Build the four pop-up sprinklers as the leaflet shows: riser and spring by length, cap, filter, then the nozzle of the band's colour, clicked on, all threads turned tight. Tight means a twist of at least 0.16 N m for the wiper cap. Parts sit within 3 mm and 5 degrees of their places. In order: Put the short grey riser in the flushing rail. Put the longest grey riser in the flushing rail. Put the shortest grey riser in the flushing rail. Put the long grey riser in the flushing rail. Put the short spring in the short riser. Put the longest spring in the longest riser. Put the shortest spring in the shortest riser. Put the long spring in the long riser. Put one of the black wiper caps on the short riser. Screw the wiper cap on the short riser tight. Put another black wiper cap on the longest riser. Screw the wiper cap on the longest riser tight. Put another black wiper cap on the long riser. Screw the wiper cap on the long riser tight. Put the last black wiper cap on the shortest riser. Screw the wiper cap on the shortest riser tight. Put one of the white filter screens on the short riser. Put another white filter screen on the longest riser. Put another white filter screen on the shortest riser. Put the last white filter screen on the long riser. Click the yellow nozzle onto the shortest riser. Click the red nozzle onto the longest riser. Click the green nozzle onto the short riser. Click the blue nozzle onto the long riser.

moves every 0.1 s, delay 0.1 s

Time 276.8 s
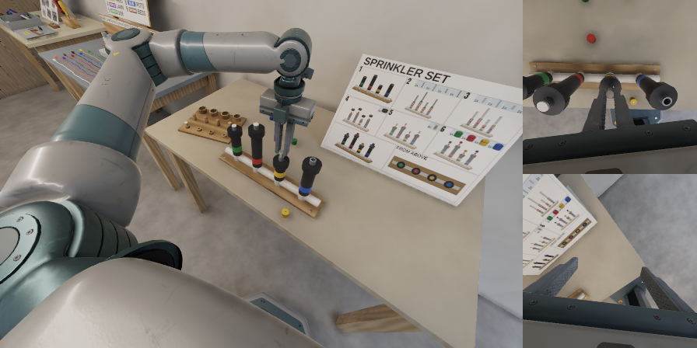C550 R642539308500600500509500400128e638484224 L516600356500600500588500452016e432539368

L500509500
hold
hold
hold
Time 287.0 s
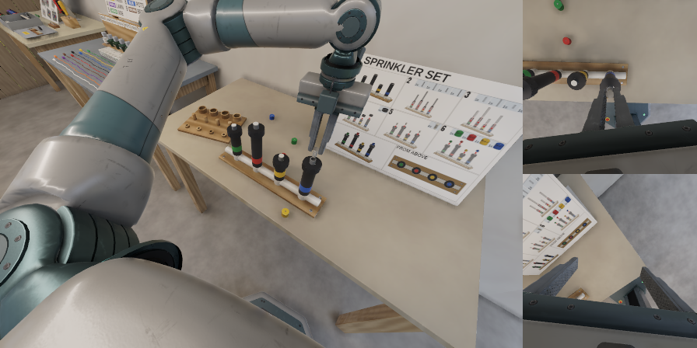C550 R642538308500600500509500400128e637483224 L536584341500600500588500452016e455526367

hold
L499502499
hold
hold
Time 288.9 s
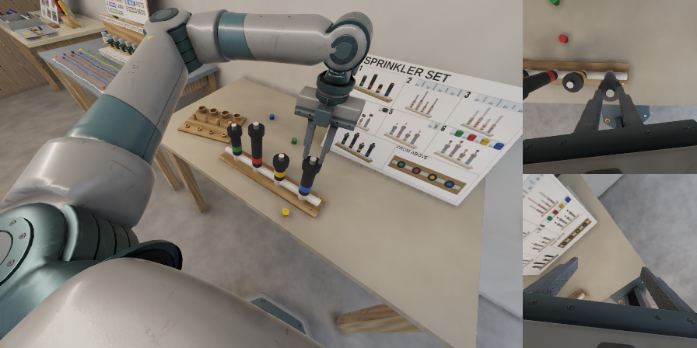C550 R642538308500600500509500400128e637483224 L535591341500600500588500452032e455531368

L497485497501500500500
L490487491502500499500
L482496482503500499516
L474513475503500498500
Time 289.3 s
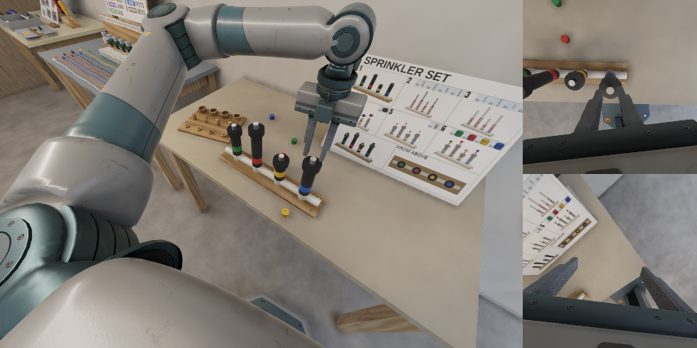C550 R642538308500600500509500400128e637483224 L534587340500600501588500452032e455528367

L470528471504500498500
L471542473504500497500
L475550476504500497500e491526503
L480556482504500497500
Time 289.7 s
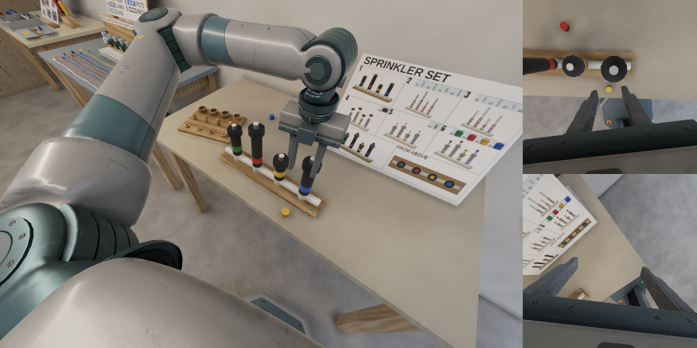C550 R642538308500600500509500400128e637483224 L525597330503600507588500452048e449534369

L485559486505500498500
L490560490505500498500
L494558494504500498500
L496549496503500497500
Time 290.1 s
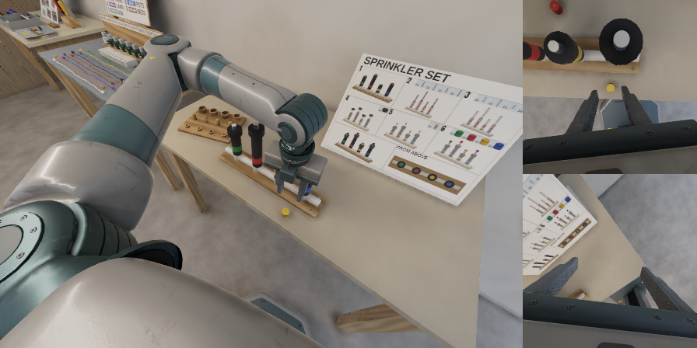C550 R642538309500600500509500400128e637483224 L520615326506599512588501452048e449544369

L498537498503500498500
L498521499
L499510499
hold
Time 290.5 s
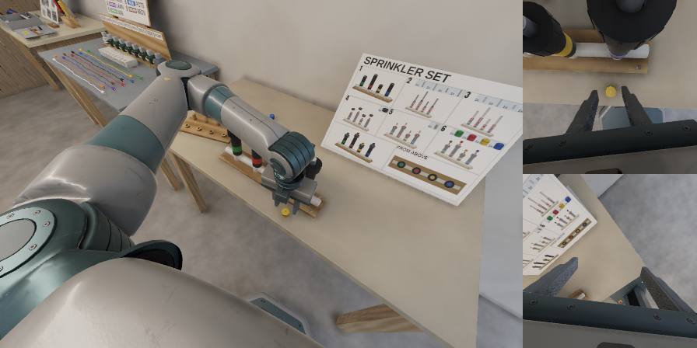C550 R642538308500600500509500400128e637483224 L519630326508599515588500452048e450555369

hold
hold
L499507500
L500516500
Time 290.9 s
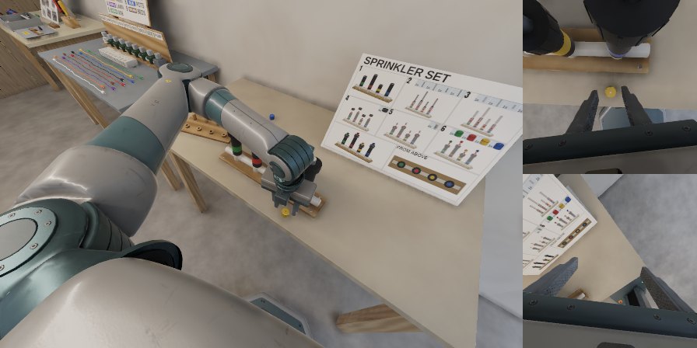C550 R642538308500600500509500400128e637483224 L519631326508599515588500452048e450556369

L499522499
L499520499e499513499
L499513499
hold
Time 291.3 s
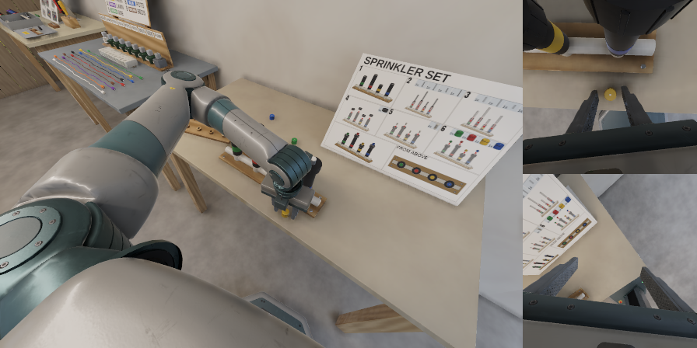C550 R642538308500600500509500400128e637483224 L519637326508599515588500452048e449560369

hold
hold
L499499500500500500460
L499499500500500500460
L500499500500500500460
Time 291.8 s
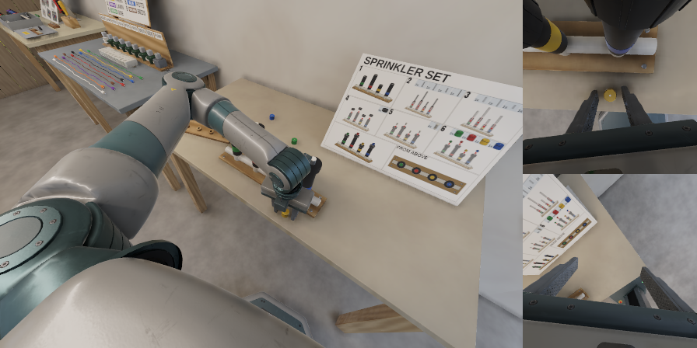C550 R642538308500600500509500400128e637483224 L519638326508599515588500452046e450561369

L500499499500500499477
L500498499
L499488499
L499475500500500500500
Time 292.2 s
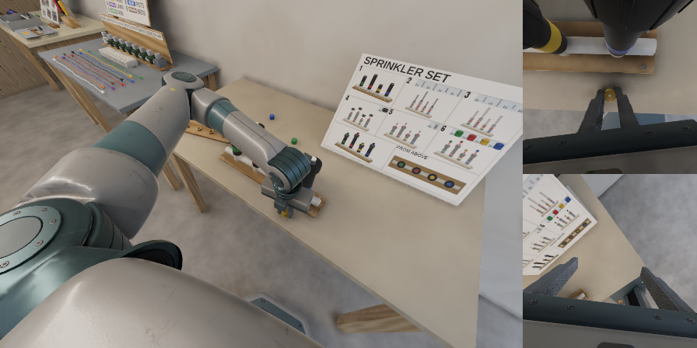C550 R642538308500600500509500400128e637483224 L520638326508598515588500452024e449561369

L499459502
L499448504
L498442508e492455500
L498441514e486453499
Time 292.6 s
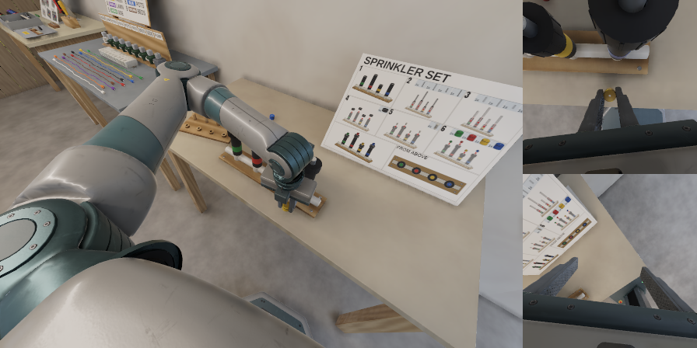C550 R642538308500600500509500400128e637483224 L520627326509598515588500452024e449553369

L498444524
L498449532
L497457541
L496465548
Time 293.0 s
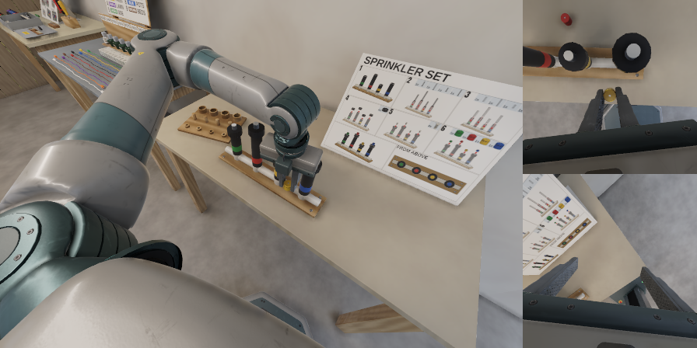C550 R642538308500600500509500400128e637483224 L519605335508599515588500452024e440536368

L496476553
L496485554
L497494546
L498498535
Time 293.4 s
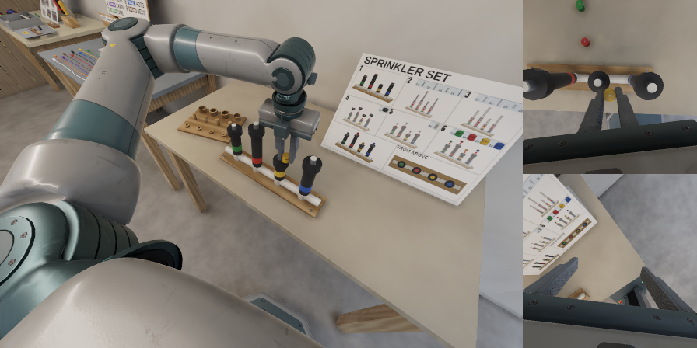C550 R642538309500600500509500400128e637483224 L518598351508599514588500452024e432534367

L498500521
hold
hold
hold
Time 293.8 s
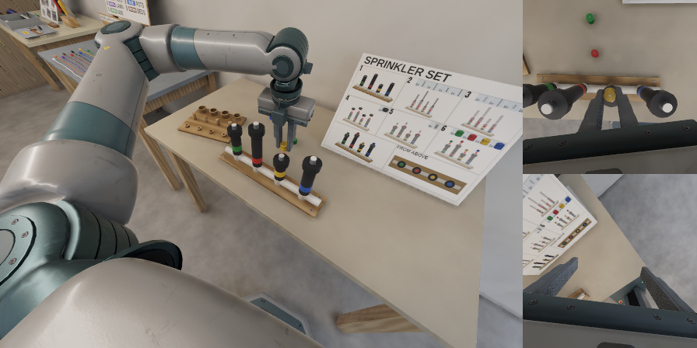C550 R642538308500600500509500400128e637483224 L518598360508599515588500452024e429535367

hold
hold
hold
L501499499
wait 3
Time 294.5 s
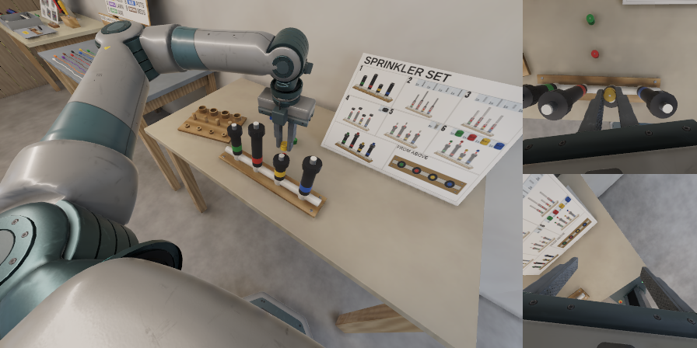C550 R642538308500600500509500400128e637483224 L518598360508599515588500452024e430535367

hold
L497501495
L495502491
L494504489
L494505489
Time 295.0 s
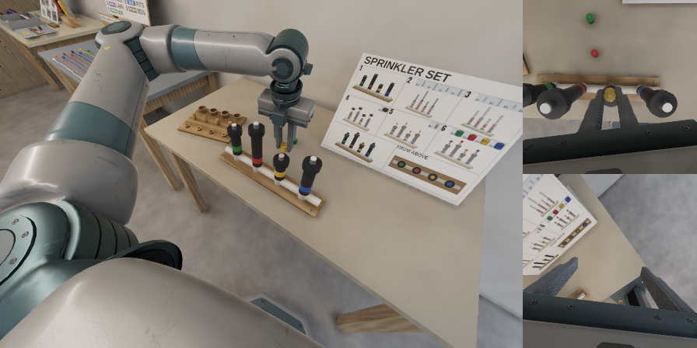C550 R642538308500600500509500400128e637483224 L518598359508598515588500452024e429536367

L496505492
L497505496
L499504498
L499504499
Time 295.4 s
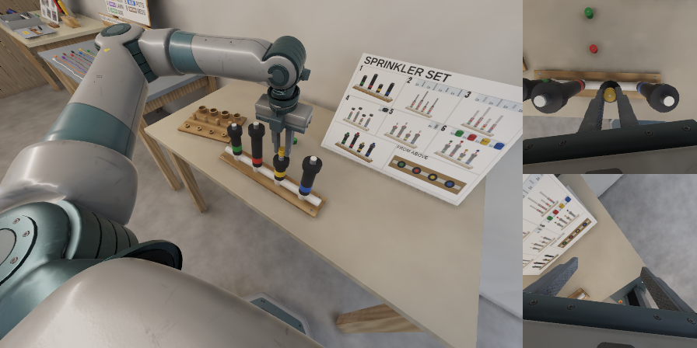C550 R642538308500600500509500400128e637483224 L516600357508598515588500452024e429537367

L499503499
L499503499
L499504499
L500504499
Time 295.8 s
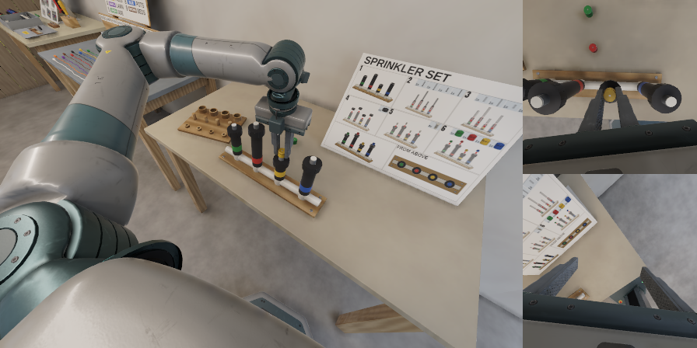C550 R642538308500600500509500400128e637483224 L516601356508599515588500452024e428537367

L500503500
hold
hold
L499501499
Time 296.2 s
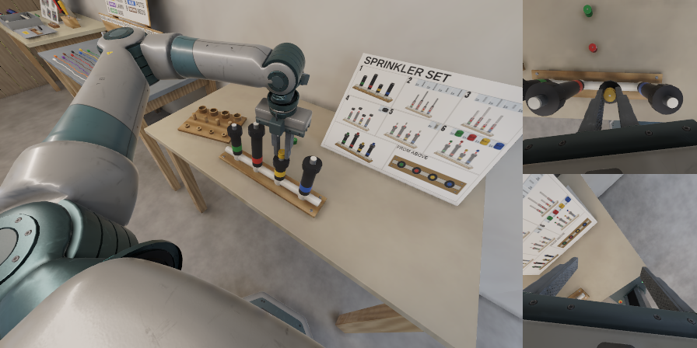C550 R642538309500600500509500400128e637483224 L517602357508598515588500452024e429538367

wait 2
L499504499e502500500
L499507499
L499509499
L499510499
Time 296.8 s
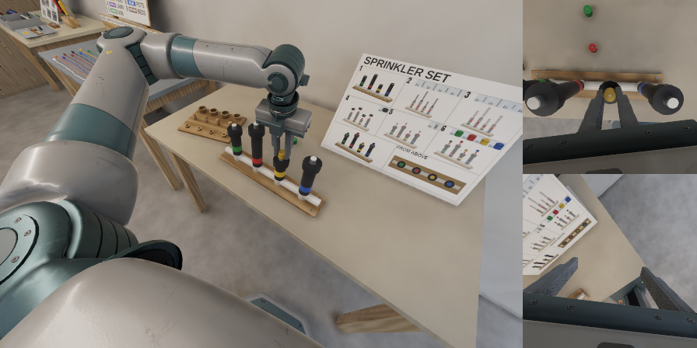C550 R642538309500600500509500400128e637483224 L517603357509598516588500452024e429538367

hold
L499507500
hold
hold
L500501499
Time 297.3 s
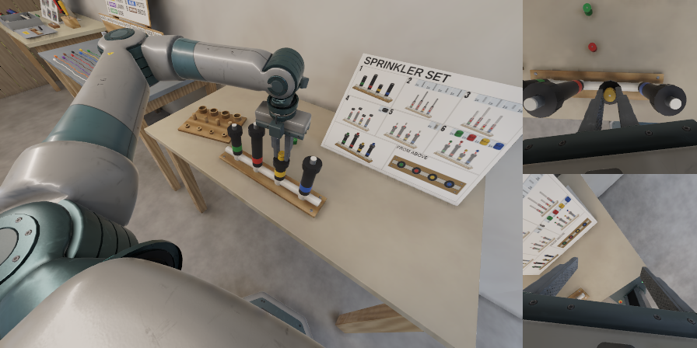C550 R642538309500600500509500400128e638483224 L516604357508598515588500452024e429538367

L500498499
L500496499
L499495500
L499495499
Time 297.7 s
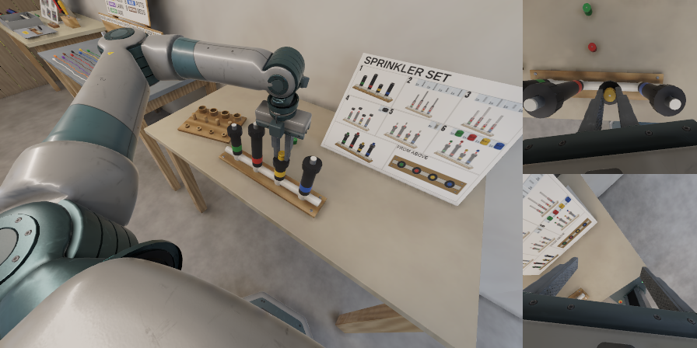C550 R642538309500600500509500400128e637483224 L516604356508599515588500452024e429538367

hold
hold
hold
L499498499500500500518
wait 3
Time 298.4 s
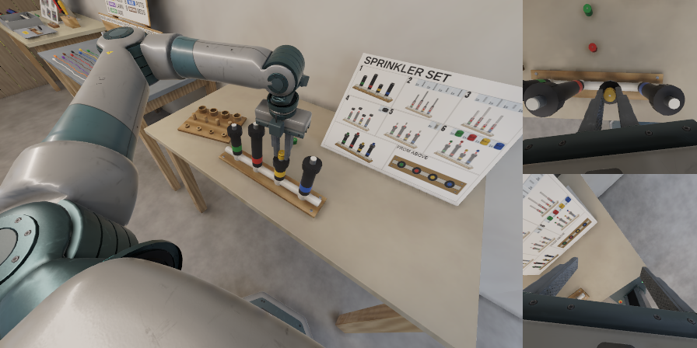C550 R642538308500600500509500400128e637483224 L516603356508599515588500452024e428538367

hold
hold
L500494499
L500484499
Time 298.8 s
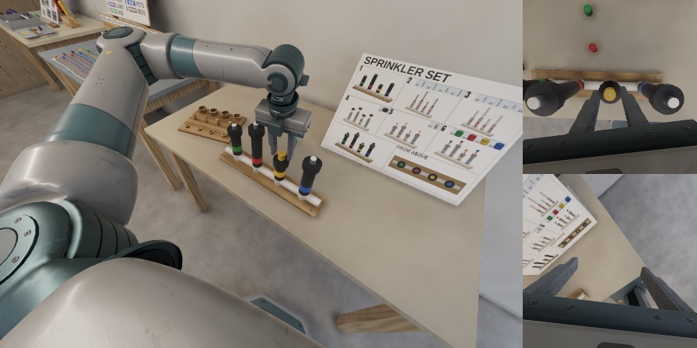C550 R642538308500600500509500400128e637483224 L516603357508598515588500452042e428538367

L500478503500499500500
L501482510499498501500
L503494522498494501506
L506508535496491502500
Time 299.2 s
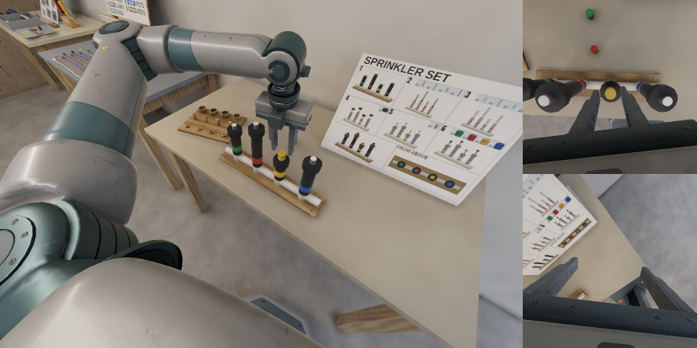C550 R642538308500600500509500400128e637483224 L517597358508599515588500453042e429535367

L508520545495488502500e510511503
L509529550495486502500
L509536549495485502500
L508542546495484501500
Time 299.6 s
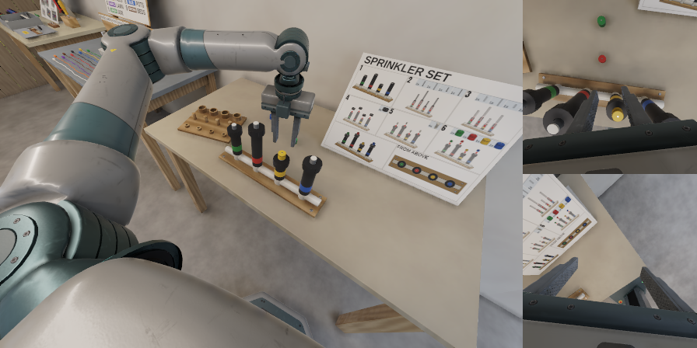C550 R642538308500600500509500400128e637483224 L519602371504599510593500464048e432537367

L507547540495485501500
L505552533496485501500
L504550523496487500500
L502544513497490500500e512522501
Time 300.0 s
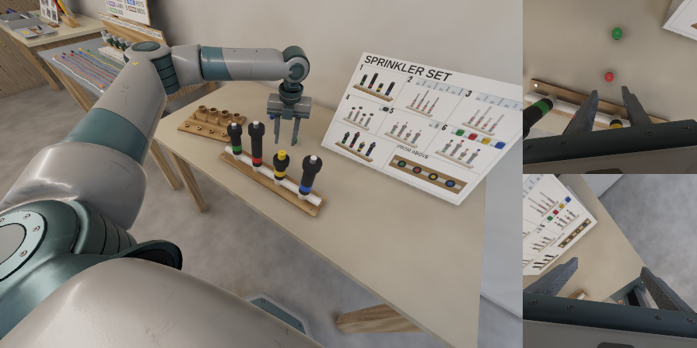C550 R642537308500600500509500400128e637483224 L522620387500600502599500484048e439549369

L501531505499493500500e507515500
hold
hold
L499500499
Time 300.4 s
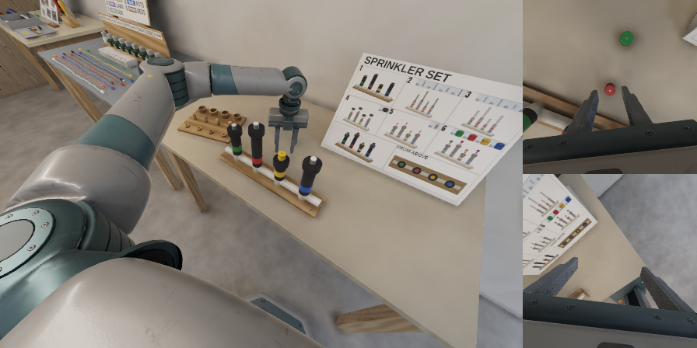C550 R642538308500600500509500400128e637483223 L523630389500600500600500492048e441553369

hold
hold
hold
L500508499
L500516499
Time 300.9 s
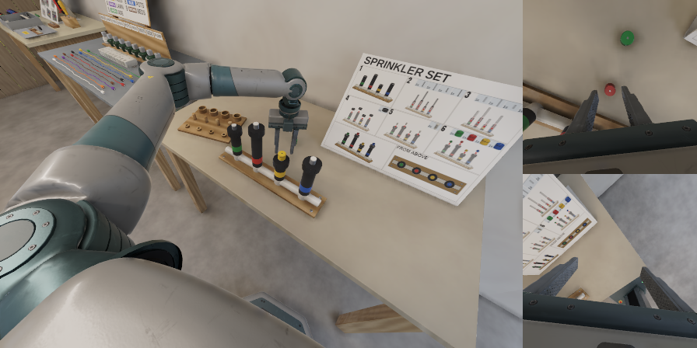C550 R642538308500600500509500400128e637483223 L523631389500600500600500492048e441553369

L500522499
L500520500
L500513500
hold
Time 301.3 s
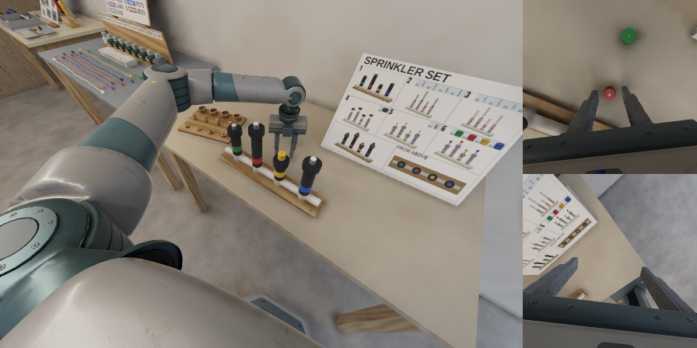C550 R642538308500600500509500400128e637483223 L523637389500600500600500492048e441557369

L499501499
hold
hold
L499499499500500500460
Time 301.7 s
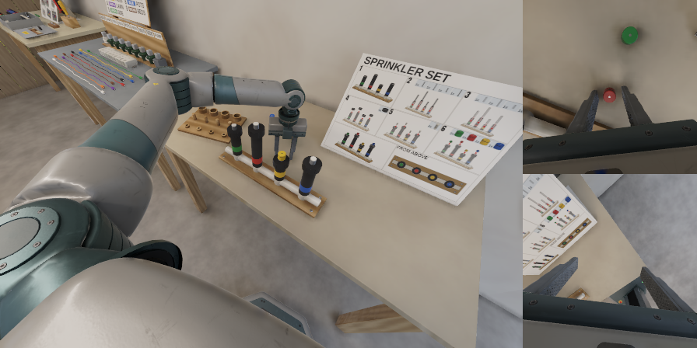C550 R642538308500600500509500400128e637483223 L523639389500600500600500492048e441558369

L499499499500500500460
L499499499500500500460
L499499500500500500490
L499497500500500500490
L500485499500501499490
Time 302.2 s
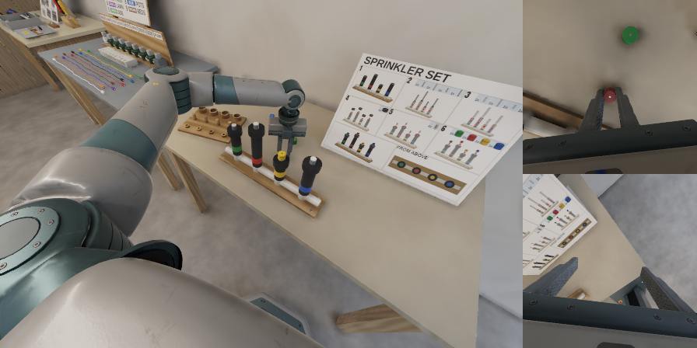C550 R642538308500600500509500400128e637483223 L523639389500600500600500492024e441558369

L499470499500502499500
L498452498500505500500e497475501
L495441497500509500500e497470502
Re500501505 L492434494500512501500e494466500
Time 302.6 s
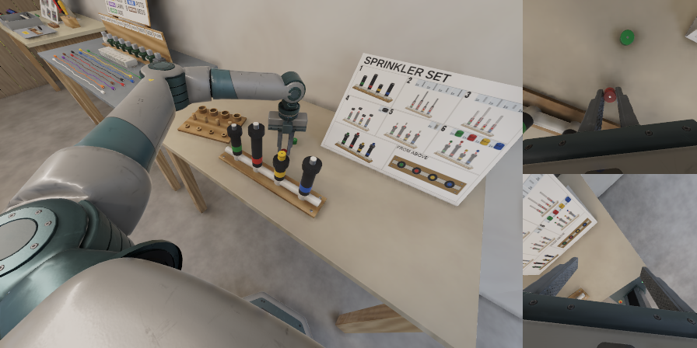C550 R642538308500600500509500400128e637483223 L523631389501600501599499490024e440554369

L488433492499513500500e489466498
L483433490499512500500
L478435488499512500500
L473437484500512501500
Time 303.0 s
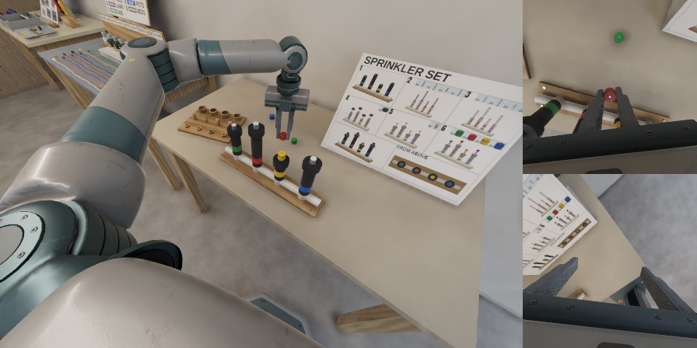C550 R642538308500600500509500400128e637483224 L519608387501600500597499476024e435541368

L468441481500513501500
L464447478500513501500
L461454477499512501500
L464468479499510501500
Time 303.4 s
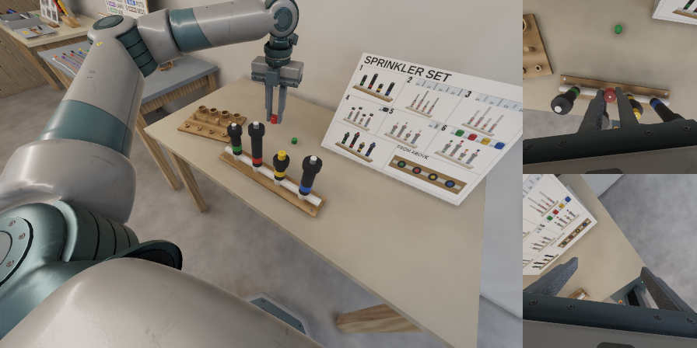C550 R642538308500600500509500400128e637483224 L509587382501600501592500461024e426532366

L471481483499507500500
L482493489
hold
hold
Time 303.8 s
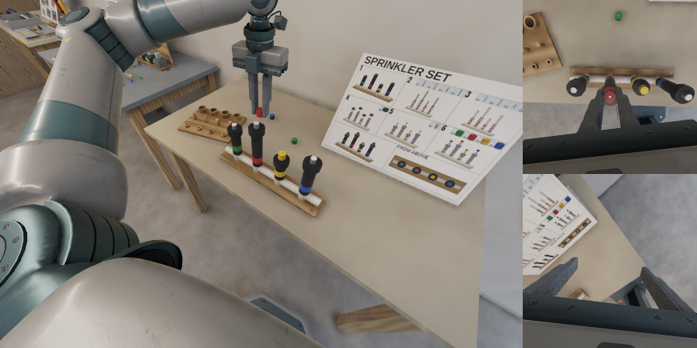C550 R642538308500600500509500400128e638483224 L499579376501600500588500452024e417530363

hold
hold
L498500496e501497500
L497501494
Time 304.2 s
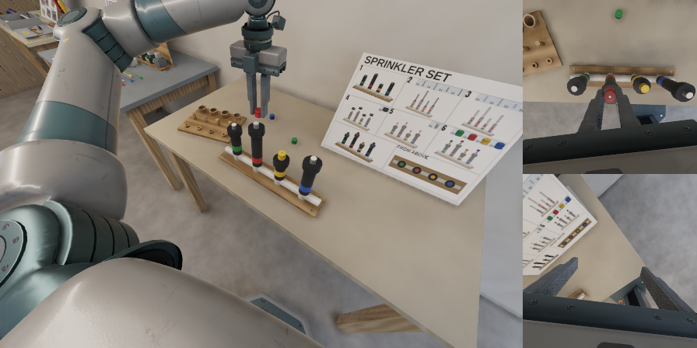C550 R642538308500600500509500400128e637483224 L499579376500600500588500452024e416530362

L496502492
L495503492
L495503492
L495504492
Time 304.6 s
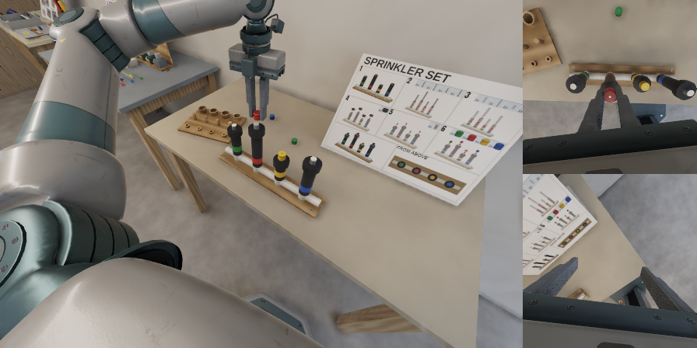C550 R642538308500600500509500400128e638484224 L498580374500600500588500452024e415530362

L497504494
L498504496
L499503499
L499503499
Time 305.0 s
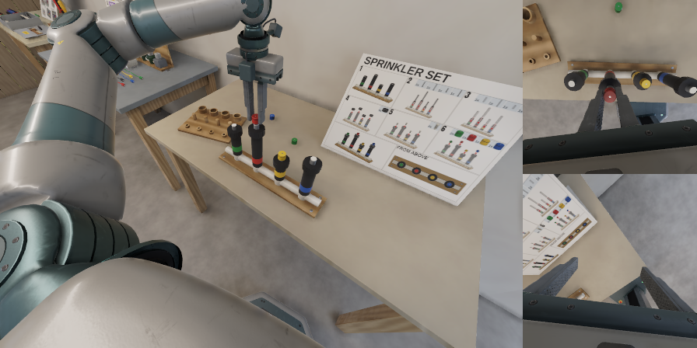C550 R642538308500600500509500400128e638484224 L497582372500600500588500452024e413531362

L500503499
L500503499
L500504499
L500504499
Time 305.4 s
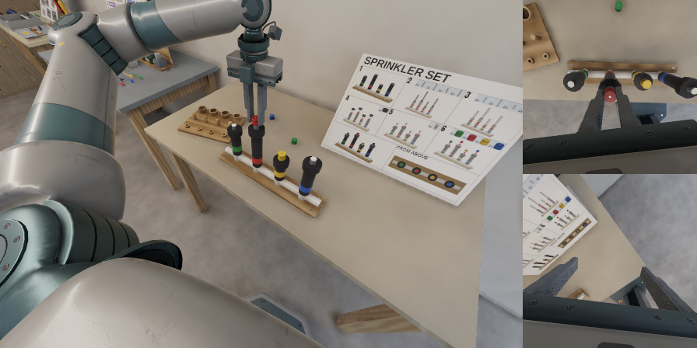C550 R642538308500600500509500400128e638484224 L497583372500600500588500452024e413531362

L500503499
hold
hold
L499504500
L499507500
